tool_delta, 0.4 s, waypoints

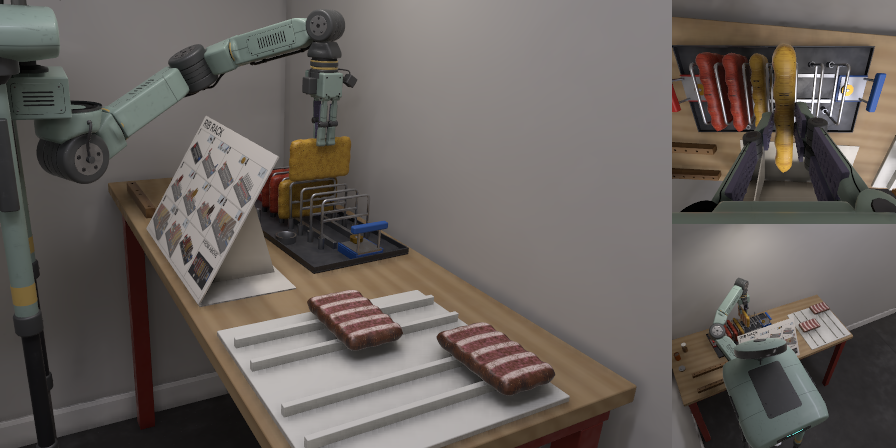R -20 283 1399, 0 100 0, 53 0 -85, 25. Base. Camera 505, 2 34 94, 100 -5 0

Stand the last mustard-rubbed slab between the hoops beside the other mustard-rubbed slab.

R500499564500500500492 B500500500
